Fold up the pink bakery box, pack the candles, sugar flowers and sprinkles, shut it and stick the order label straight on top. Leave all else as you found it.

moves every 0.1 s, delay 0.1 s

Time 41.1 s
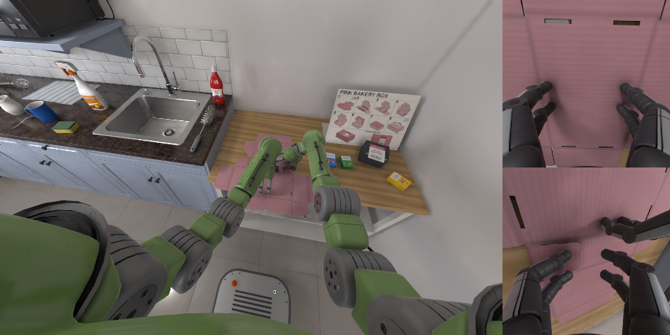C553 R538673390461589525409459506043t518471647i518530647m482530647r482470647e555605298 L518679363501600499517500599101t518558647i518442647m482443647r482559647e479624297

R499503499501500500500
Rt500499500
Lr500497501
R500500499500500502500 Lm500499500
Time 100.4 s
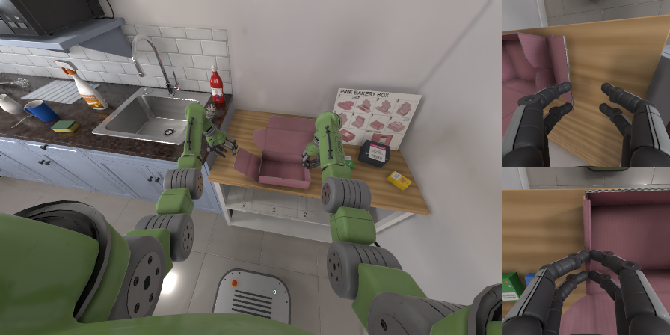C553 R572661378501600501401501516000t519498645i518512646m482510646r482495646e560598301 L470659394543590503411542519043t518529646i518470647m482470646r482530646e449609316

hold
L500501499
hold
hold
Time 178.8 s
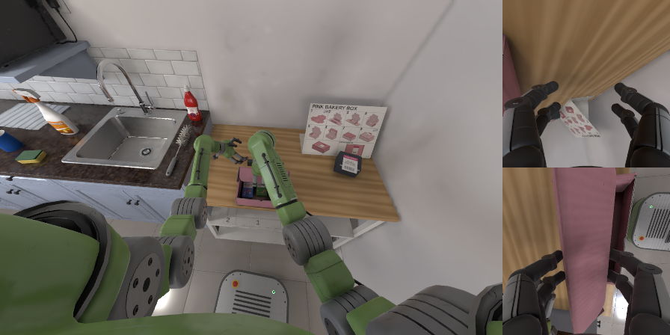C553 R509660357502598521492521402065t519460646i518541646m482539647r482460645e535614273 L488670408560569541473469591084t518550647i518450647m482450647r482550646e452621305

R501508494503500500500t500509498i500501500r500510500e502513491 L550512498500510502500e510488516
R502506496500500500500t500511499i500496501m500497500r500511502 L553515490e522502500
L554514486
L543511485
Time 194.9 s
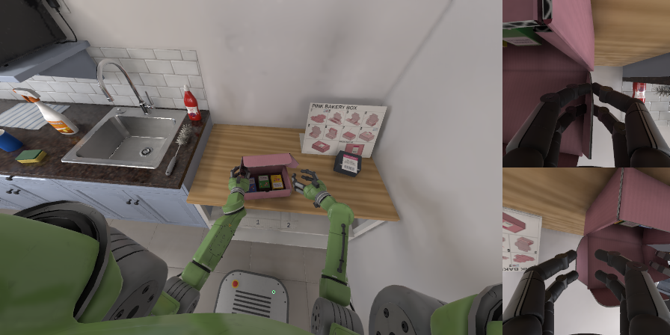C553 R557662363462535585412514455026t518479647i518521647m482521647r482479647e552637239 L487668373506529595400500506000t519513644i518500643m482496644r482508645e450640245

R507502528501481496500
R500503526501486497500
R490505524
R483508523 Lm500540466
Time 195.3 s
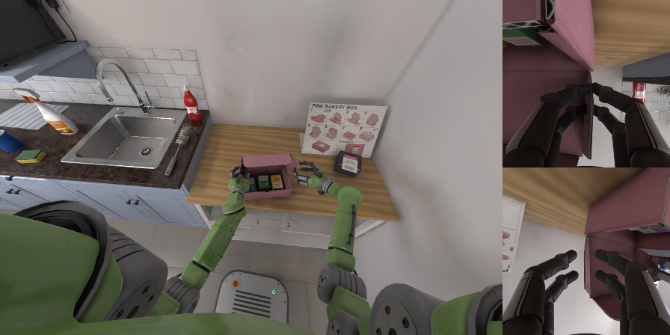C553 R556664374447535577423518439026t518479647i518521647m482521647r482479647e558636255 L487668373506529595400500506000t519513644i518500643m482496644r482508645e449640244

R482508522
R487506516
R494503507
hold
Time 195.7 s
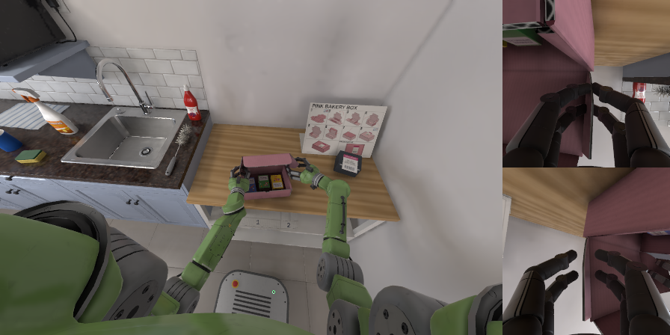C553 R551667381447535577423518439026t518479647i518521647m482521647r482479647e559635260 L487668373506529595400500506000t519513644i518500643m482496644r482508645e449640244

hold
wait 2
R499499499
R498499499
hold
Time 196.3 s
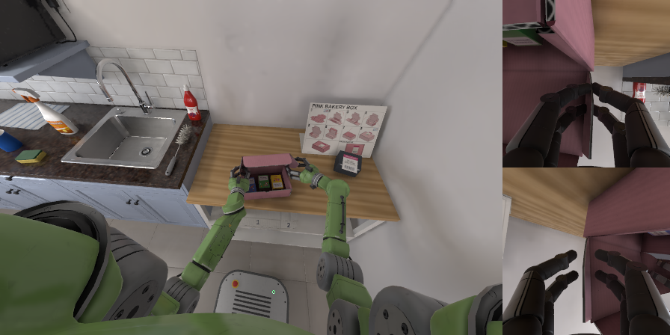C553 R551667381447535577423518439026t518479647i518521647m482521647r482479647e559635260 L487668373506529595400500506000t519513644i518500643m482496644r482508645e449640244

hold
Rt500502500i500499500m500499500r500501500
Rt500506500i500495500m500495500r500505500
hold
Rt500506500i500495500m500495500r500505500
Rt500506500i500495500m500495500r500505500
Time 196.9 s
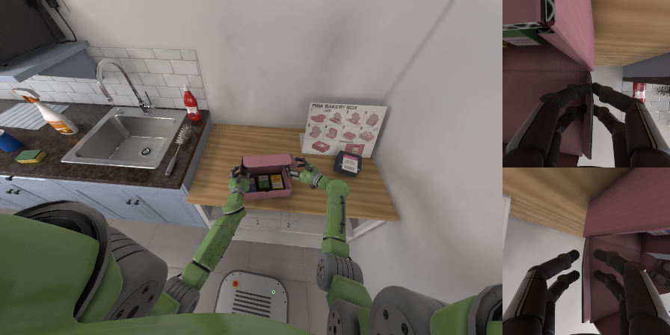C553 R550666381447535577423518439016t518485647i518517647m482517647r482483647e559635260 L487668373506529595400500506000t519513644i518500643m482496644r482508645e449640244

Rt500506500i500495500m500495500r500505500 Lt500474485i500533475r500457463
Rt500506500i500495500m500495500r500505500
Rt500506500i500495500m500495500r500505500
Rt500500499i500495500m500495500r500505500
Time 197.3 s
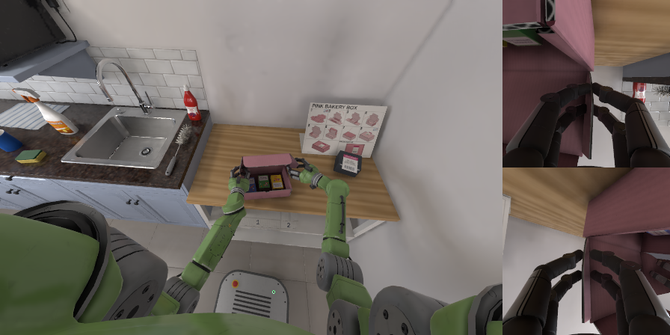C553 R550666381447535577423518439004t518491647i518511647m482512647r482488647e559635260 L487668373506529595400500506000t518513644i518500643m482496644r482508645e449640244

Ri500495500m500499500r500505500
Ri500499500r500506500
Rt500513495i500487493m500486493r500513493
Rt500526488i500470481m500468481r500529481
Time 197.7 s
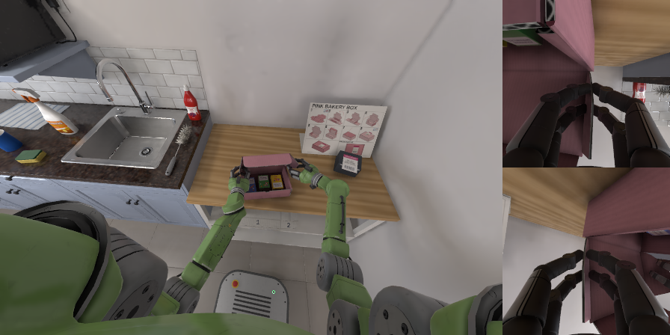C553 R550666381447535577423518439002t518490646i518508647m482511647r482493647e559635260 L487668373506529595400500506000t518513644i518500643m482496644r482508645e449640244

Rt500534478i500458466m500456466r500541465
Rt500533477i500457464m500456465
hold
Ri500457465
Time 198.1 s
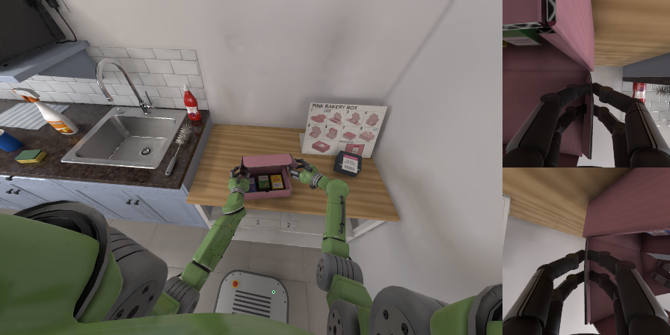C553 R550667381447536577423519439000t518495646i518507646m482508646r482496645e559635260 L487668373506529595400500507000t518513644i518500643m482496644r482508645e449640244

hold
Rr500539468
Li500532476
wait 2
R500499499
R499500497500502501500
R497501492500508503500 L500499499
R494501487500514504500 L501499499
R492501485500517504500 L501499500500499499500
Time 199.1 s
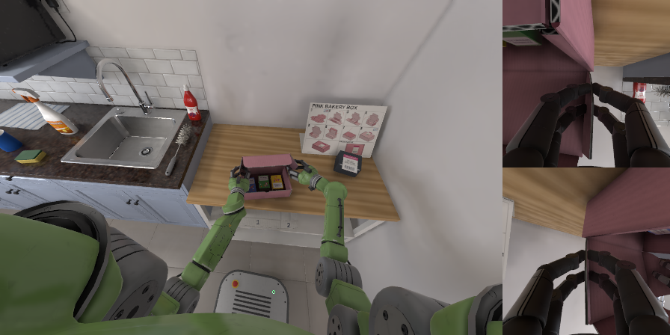C553 R549667379455534582417516447000t518495646i518507646m482508645r482496645e556637253 L487668373506529595400500506000t518513644i518500643m482496644r482508645e449640244

R491501485500518505500 L501498500
R490501485500520505500 L502498500499499499500
R489501486500520505500 L502498501m500540465
R490501489501518505500 L502498501500499499500
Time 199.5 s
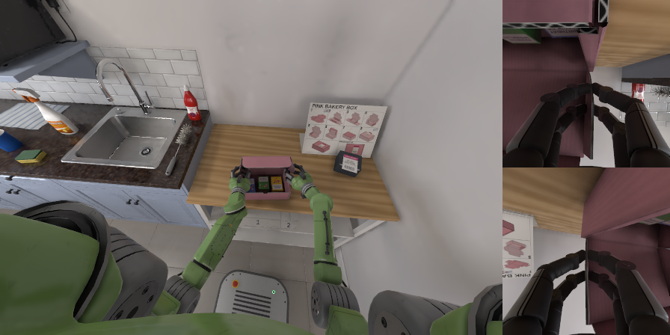C553 R547667374477533592404510472000t518495646i518507646m482507645r482495645e551637240 L488668373505530595400501505000t518512644i518500643m482497644r482509645e450640245

R491501491501516505500
R491501492501515504500 L502498500
R491501492500514504500 L502498500
R490501493500513504500 L502498499500500500500
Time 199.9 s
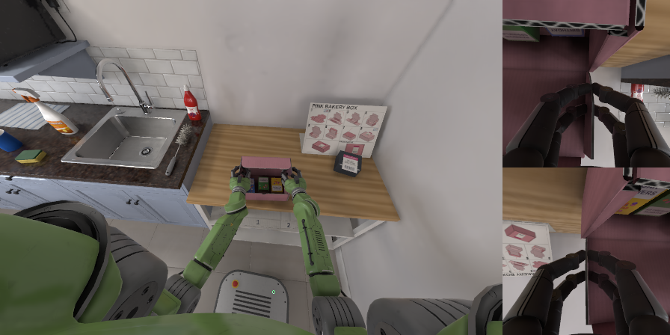C553 R545667371496531595400504494000t518495645i518507646m482507645r482495645e550631236 L488668374504530595400501504000t518512644i518500643m482497644r482509645e450640246

R490500494501513504500 L502498499
R492500495501514504500i500457464m500459467r500539469 L503498500500500500500
R495502495505511502500 L502500499503500500500m500539466r500455462
R498505494510506500500 L502504496509500500500
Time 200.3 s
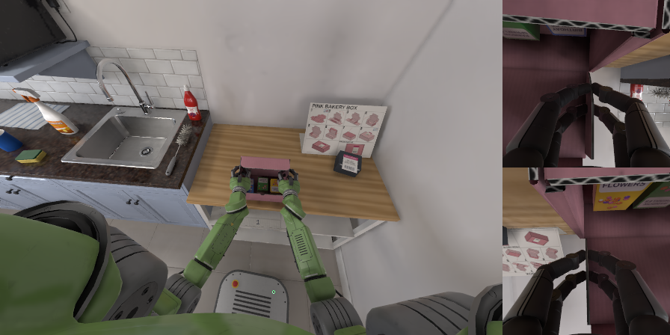C553 R543668369511529595401498512000t518495645i518507646m482507645r482495645e550637235 L488668374503529596400502503000t519512644i518500643m482498644r482509645e450640246

R499507493513501499500i500457465r500540468 L501507493513501500500
R499508493514499498500 L500507493514502500500
R499508494513498498500 L501506494513503500500
R500505496509496497500 L500504496509504501500
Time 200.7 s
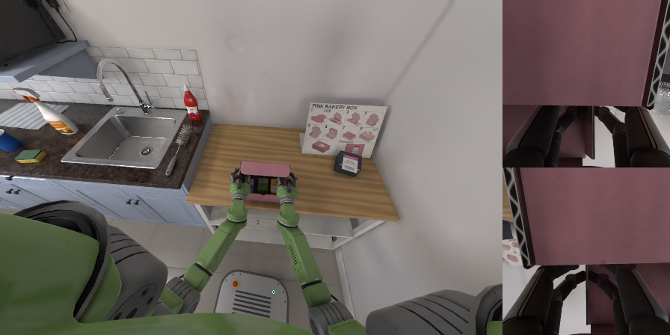C553 R543670367512511599401498512000t518495645i518507646m482507645r482495645e551645232 L488671372505511599400502505000t519512644i518500643m482498644r482509645e449644244

R501503497504494496500 L500502498505505503500
R500501498 L500500498502504503500
Lt500475486i500534475m500538467
hold
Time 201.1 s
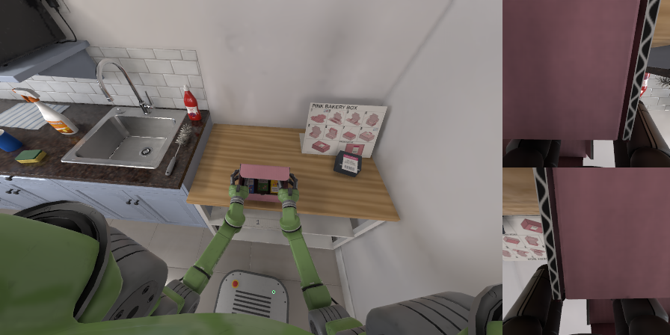C553 R543671367507508599400501507000t518495645i518507646m482507645r482495645e551646231 L487671371509507599400499509000t519512644i518500644m482498643r482510645e449645243

hold
Rt500524485i500467478m500469479r500531480
R498499499t500507497i500489496m500490496r500510496
Rt500499500i500500501m500501500r500499500 Li500534473r500455461
Rt500499500i500501500m500501500 L501499499
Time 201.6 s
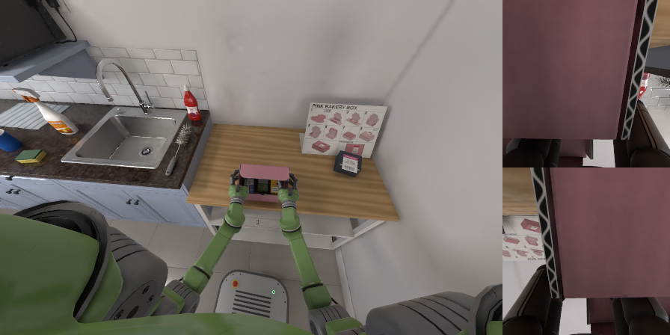C553 R543671367507508599400501507000t518494646i518508647m482508646r482493646e551646231 L487671372509507599400500509000t519512644i518500644m482498644r482509645e449645243

Rt500499499i500501499m500502499r500500499
Rt500499499i500502499m500502499r500500499
R500499500t500494499i500506499m500506500r500494499
R500499496t500486500i500512500m500512501r500487500
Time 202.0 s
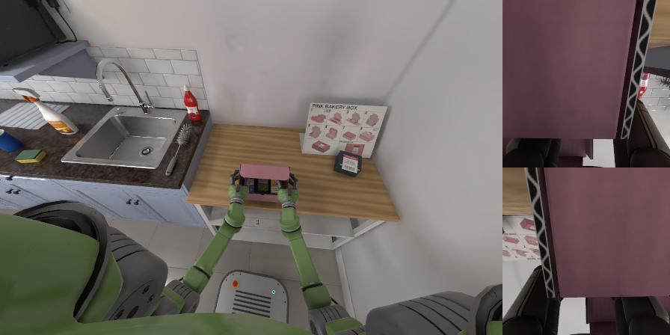C553 R542671367507508599400501507005t518490646i518510646m482510645r482490646e551646231 L487672372509508599400500509000t519512644i518499643m482498644r482509645e449645243

R499499481t500479500i500517501m500517501r500479500
R497499464t500477500i500519501m500520501r500478500
R497499454t500483500i500518500m500519500r500482500
R499498456501501500500t500492500i500513500
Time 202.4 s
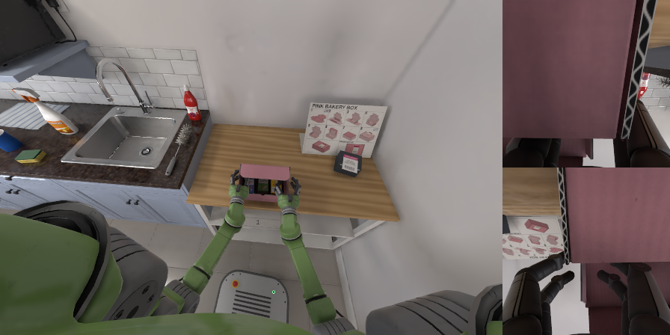C553 R542671354507508599400501507050t518465646i518530647m482531646r482467646e553644220 L488672371509508599400499510000t519512644i518499644m482498644r482509645e449645243

R511499471501506500500t500498501i500507500m500507500
R523499488501512500500
R536497494500518500500
R542496493499521500500
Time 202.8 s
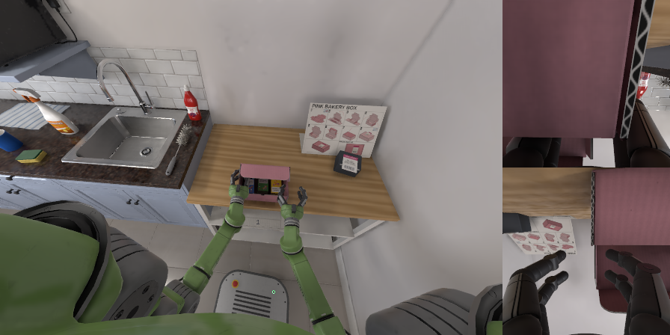C553 R550670346522508597402501522058t518463647i518537647m482537646r482462646e555643214 L488672372509508599400499510000t519511644i518499644m482498644r482509645e449645243

R534493497494513501500
R521490503489502502500r500500501
R513486506488495503500
R510484507488493503500
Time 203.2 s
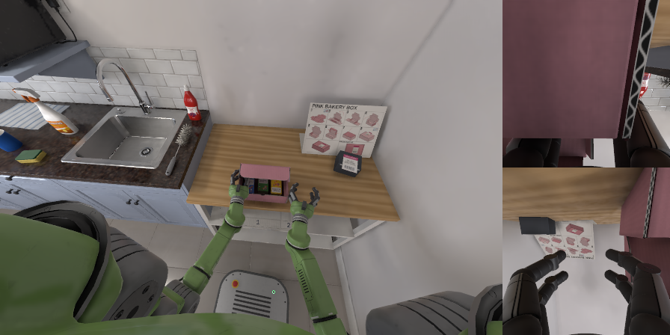C553 R561667347529520594404502529058t518463647i518537647m482537646r482462647e553641213 L487672372510508599400499510000t519512644i518499644m482498644r482509645e449645243

R509484508488492503500e489478506 Le500501500
R508483509487492503500
R507482509487492503500
R505482510487492504500
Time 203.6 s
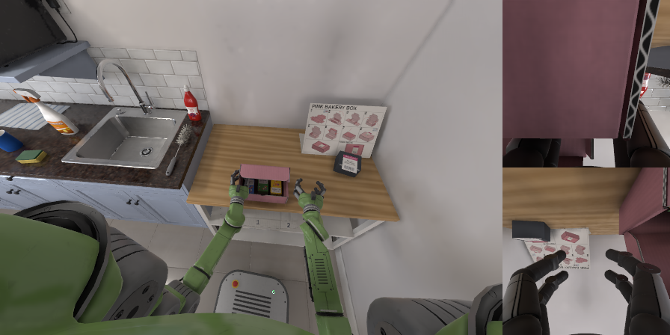C553 R565662350518538591402502518058t518463647i518537647m482538646r482462647e549632217 L488672372510508599400499510000t519512644i518499643m482498644r482509645e449646243

R502480510486490502500
R497476510482485497500
R491472510480480491500
R485470508479478488500
